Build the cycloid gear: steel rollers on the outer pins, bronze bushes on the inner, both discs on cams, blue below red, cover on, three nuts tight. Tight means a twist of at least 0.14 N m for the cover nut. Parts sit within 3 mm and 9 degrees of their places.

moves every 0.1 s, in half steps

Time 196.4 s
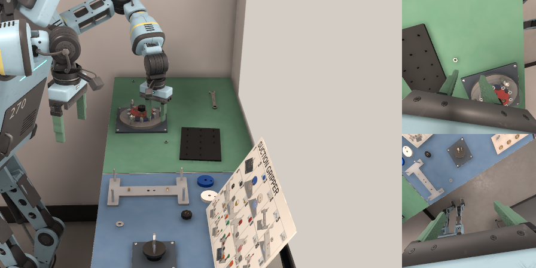C530 R429664542501600500477500403110e354617527 L471738695500600500407500535048e435644750

L546532469500414500500e535538468
L537556475500428500500e533534457
L528572481500446500500e530540460
L516560487498470499500e521530471
L505546496498490499500e512524486
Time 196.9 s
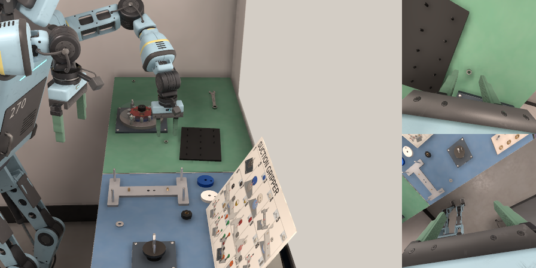C530 R429665542501600500477500403110e354617527 L481752688499600500403499478048e444654740

L502520501500498497500
L499506502
hold
hold
L499502502500462500478e500512507
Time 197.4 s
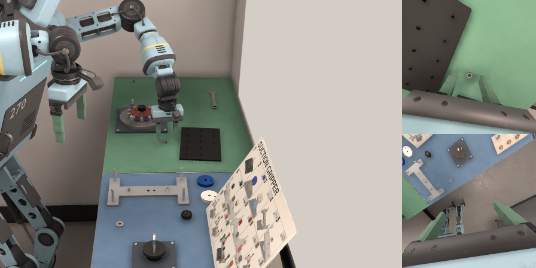C530 R429664542501600500477500403110e354617527 L481755688500600500403500477048e444655739

L499504502500426500500
L498506503500412500500
L497504500499412502500
L497506500499414502500e501502498
L499508502502420501500e500514507
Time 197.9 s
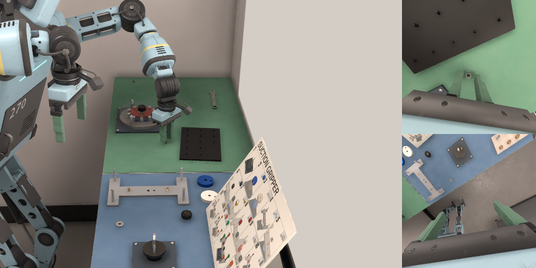C530 R429664542501600500477500403110e354617527 L480756689500600499447500415026e444656739

L499516502502448501500e500522510
L499520502500478500500
L500514500
L501504498500500500474
hold
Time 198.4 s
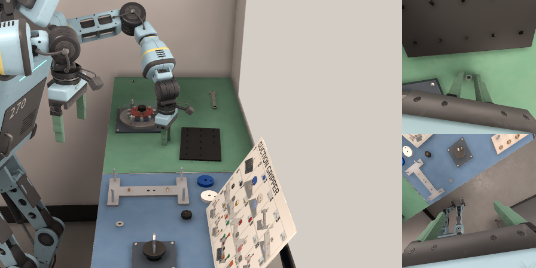C530 R429664542501600500477500403110e354617527 L480759689500600500470500405026e445659740

hold
hold
hold
hold
L500480500498500499500
L500456503498496499500
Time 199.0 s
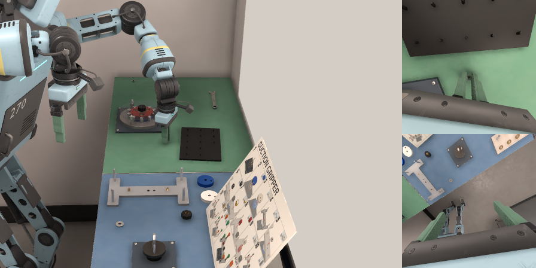C530 R429665542501600500477500403110e354617527 L480756689500600500470500405012e444658741

L498430516500482500500
L495418531502464501500
L493426549502442501500
L488448562500424500500
L488470570500418500500
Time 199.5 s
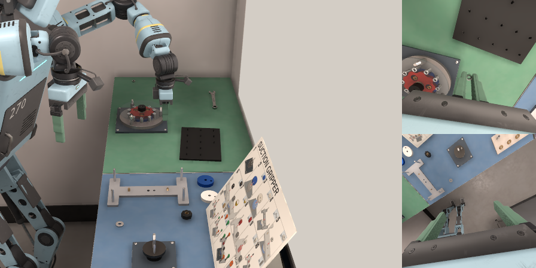C530 R429664542501600500477500403110e354617527 L478738701501600500520499402012e436648752

L488482570502416501500
L487492567500416503500
L489498568500416500500
L488500570500416500500e462510547
L488500570500416500500
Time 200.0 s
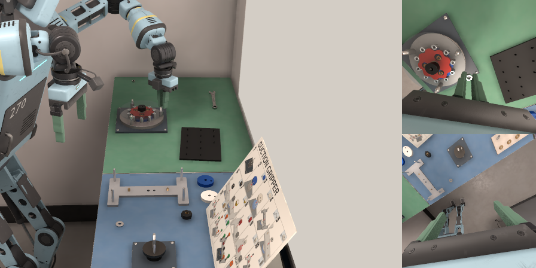C530 R429664542501600500477500403110e354617527 L474737720500600499585500447012e425647765

L489508568502416501500
L489516561502422501500
L493524541501448498500
L496530519501476498500
L498522506
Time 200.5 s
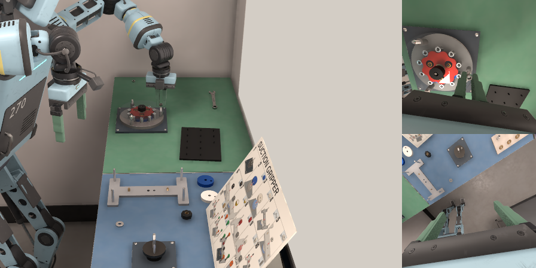C530 R429664542501600500477500403110e354617527 L472742732500600500600500494012e418650772

L502506501500498500500
L500500500
hold
hold
L500506497
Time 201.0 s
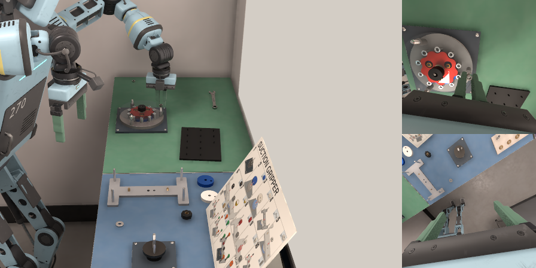C530 R429664542501600500477500403110e354617527 L472743732500600500600500494012e419650772

L500514497
L501516498
L501514498
L500508500
hold
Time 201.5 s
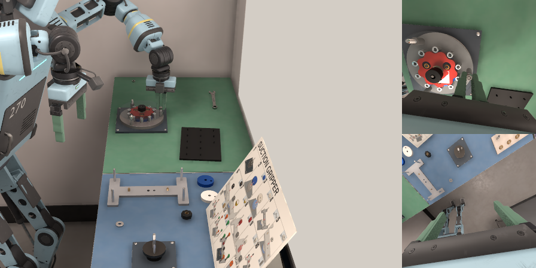C530 R429664542501600500477500403110e354616527 L472745731500600500600500494012e420651771

hold
L500504500500548500500
L500504500500596500500
L500504500500610500500
L500504500500612500500
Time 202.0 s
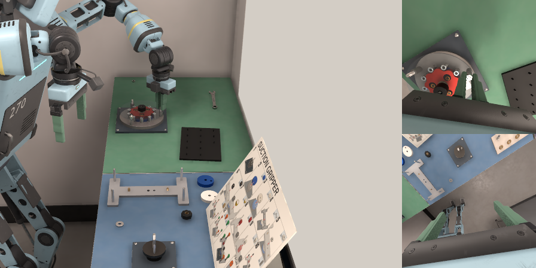C530 R429664542501600500477500403110e354617527 L472745731500600500575500433012e420652772

L500504500500614500500
L500504500500612500500
L500502500500612500500e498516506
L500502500500614500500
L500502500500614500500
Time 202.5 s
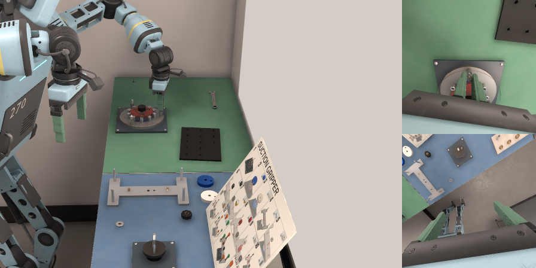C530 R429664542501600500477500403110e354617527 L472746731500600500477500403012e419655774

L500502500500614500500
L500502500500612500500
L500502500500610500500
L500502500500612500500
L502502501500612500500
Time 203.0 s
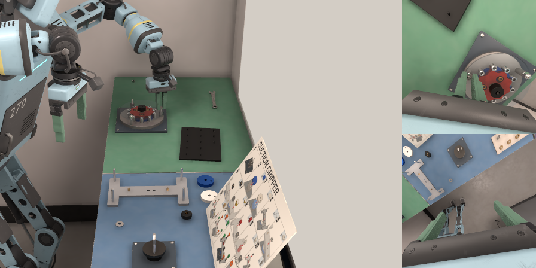C530 R429664542501600500477500403110e354617527 L472746731500600500404500473012e419656774

L502502501500612500500e500510503
L502502501501612498500
L502502501500612500500
L502502501500612500500
L502502501500612500500
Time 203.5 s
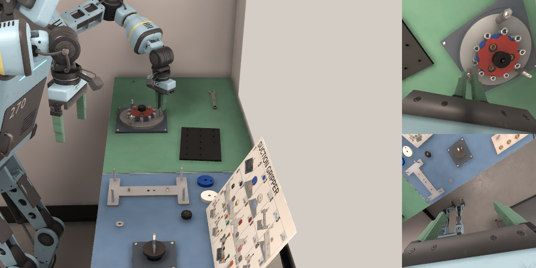C530 R429664542501600500477500403110e354617527 L472746731500600500430500571012e418657774

L502502501500612500500
L502502501498612499500
L503502500498612499500e498510506
L503502500501612498500
L503502500501604498500
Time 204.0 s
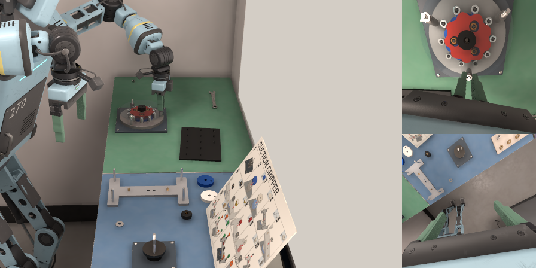C530 R429664542501600500477500403110e354617527 L472746731500600500528500596012e418658775

L503502500500564500500
L503502500498522499500
hold
hold
L503502500500498500515
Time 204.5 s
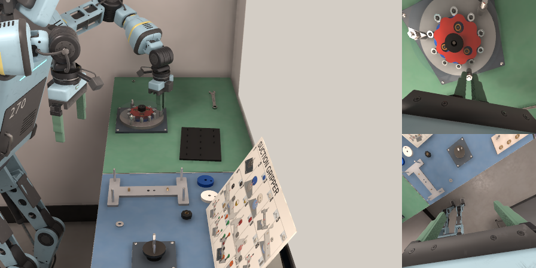C530 R429664542501600500477500403110e354617527 L472746731500600500546500589013e418658775

L503502500500498500508
hold
hold
L498500499500492500500
L498500499500452500500
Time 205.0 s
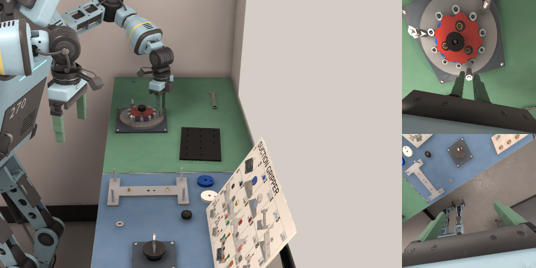C530 R429664542501600500477500403110e354617527 L472746731500600500539500592020e418658775

L500500500500408500500
L500498500500390500500
L499498502500386500500e499502502
L500498500500386500500
L500500500500386500500
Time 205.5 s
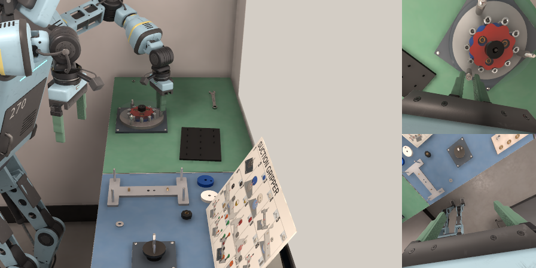C530 R429665542501600500477500403110e354617527 L472746731500600500448500586020e418658775

L500498500500386500500
L500500500500386500500
L500500500502386501500
L500500500502386501500e503502500
L500500500500386500500
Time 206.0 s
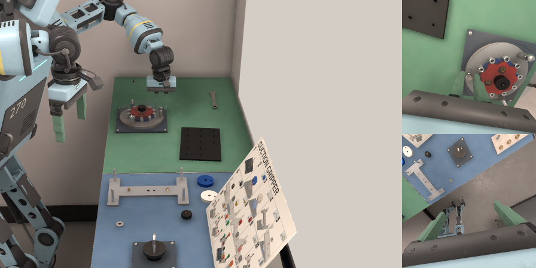C530 R429664542501600500477500403110e354617527 L472745731500600500401500483020e419657774

L499500502500386500500
L500500500500386500500
L500500500500386500500
L500500500500384500500
L500500500500386500500
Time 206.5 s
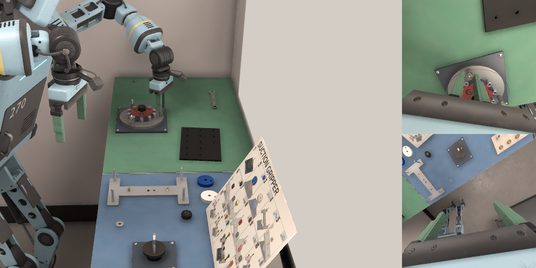C530 R429664542501600500477500403110e354617527 L472746731500600500470500405020e419655774

L500500500500386500500
L500500500500386500500
L500500500500386500500
L500500500500384500500
L500500500500384500500
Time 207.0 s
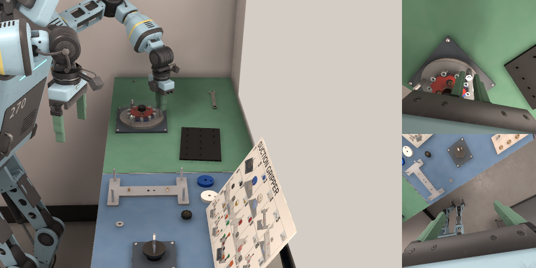C530 R429664542501600500477500403110e354617527 L472746731500600500571500429020e419653772

L500500500500386500500e501498498
L500500500500386500500
L500500500500394500480
L500500500500434500500
hold
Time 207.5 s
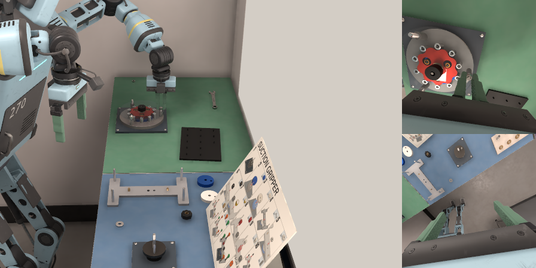C530 R429664542501600500477500403110e354617527 L472746731500600500600500505012e420651771

hold
L500500500500508500500
L500500500500548500500
L500500500500592500500
L500500500500612500500
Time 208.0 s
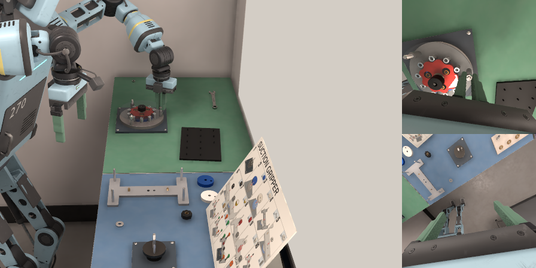C530 R429664542501600500477500403110e354617527 L472746731500600500592500460012e420652772

L500500500500614500500
L500500500500614500500
L500500500500614500500
L500500500500614500500
L500500500500614500500
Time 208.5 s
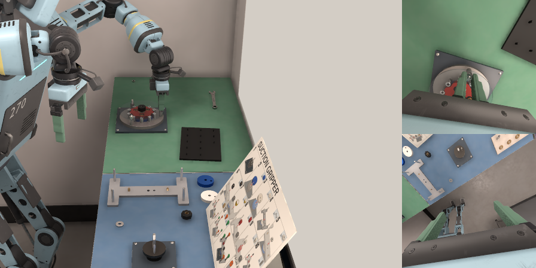C530 R429664542501600500477500403110e354617527 L472746731500600500507500400012e419654773

L500500500500616500500e494512508
L500500500500616500500
L500500500500614500500
L499500502500614500500
L499500502500614500500
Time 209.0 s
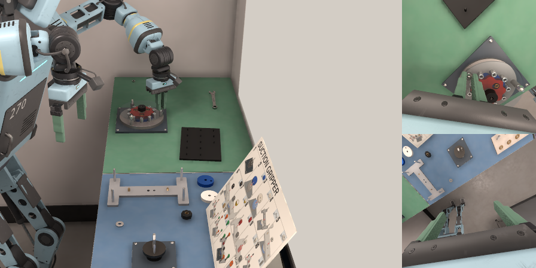C530 R429664542501600500477500403110e354617527 L472746731500600500421500439012e419656774

L499500502500614500500
L500500503500614500500
L502500501500614500500
L502500501501614498500
L502500501501614498500e500510503
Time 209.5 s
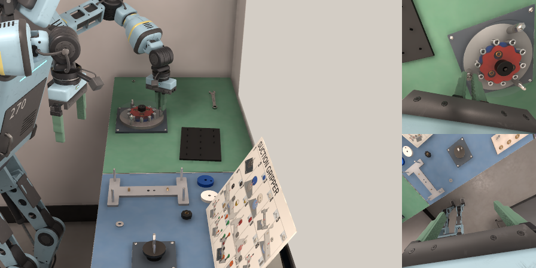C530 R429664542501600500477500403110e354617527 L472746731500600500415500552012e418657774

L502500501500614500500
L502500501500614500500
L502500501501614498500
L502500501501616498500
L502500501500616500500
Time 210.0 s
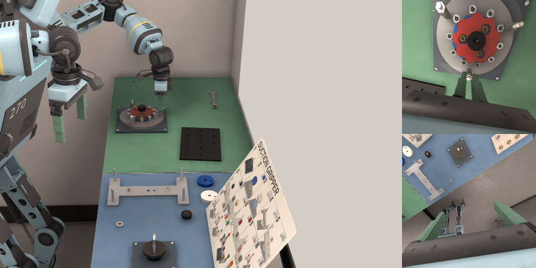C530 R429664542501600500477500403110e354617527 L472746731500600500507500600012e418658775

L502500501500606500500
L502500501500566500500
hold
hold
hold
L503500500498500499514
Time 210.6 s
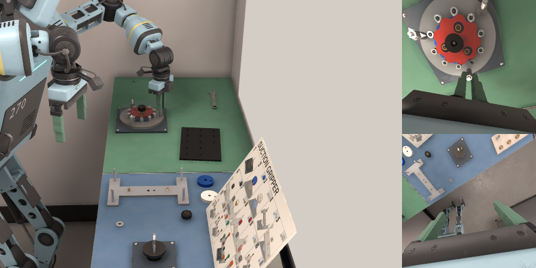C530 R429664542501600500477500403110e354617527 L472746731500600500546500589012e418658775

L503500500498500499508
L500500500500498500500
hold
L500500500500474500500e500506503
L500500500500428500500
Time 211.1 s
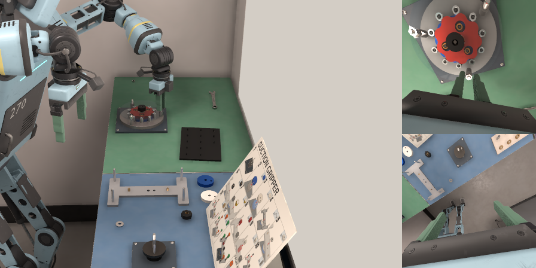C530 R429664542501600500477500403110e354617527 L472746731500600500538500592020e418659775

L500502500500396500500
L500500500500386500500
L500500500500386500500
L500500500500386500500
L500500500500386500500e500498500
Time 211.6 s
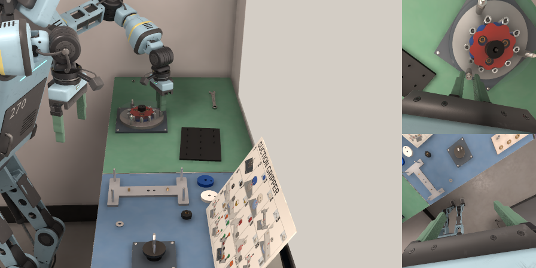C530 R429664542501600500477500403110e354617527 L472746731500600500439500579020e418657775

L500500500502386501500
L500500500502386501500
L500500500500386500500
L498500499500386500500e499502502
L500500500500386500500
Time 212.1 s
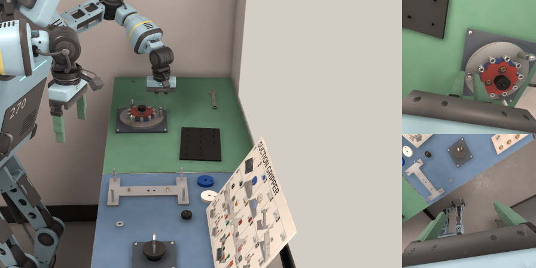C530 R429665542501600500477500403110e354617527 L472746731500600500400500494020e419656774

L500500500500384500500
L500498500500386500500
L500500500500386500500
L500500500500384500500
L500500500500386500500
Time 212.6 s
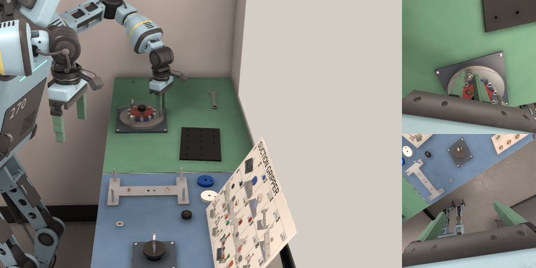C530 R429664542501600500477500403110e354617527 L472746731500600500459500409020e419655773

L500500500500386500500
L500500500500386500500e501496498
L500500500500386500500
L500502500500386500500
L500502500500386500500
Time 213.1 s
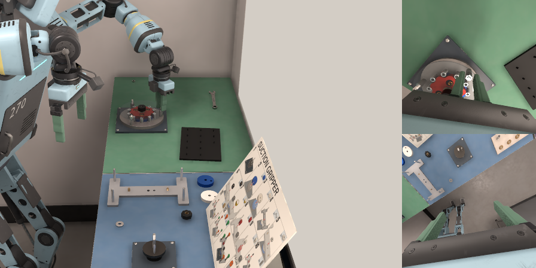C530 R429664542501600500477500403110e354617527 L472746731500600500562500422020e420653772

L500498500500386500500
L500498500500386500500
L500500500500412500480e500500500
L500500500500456500500
hold
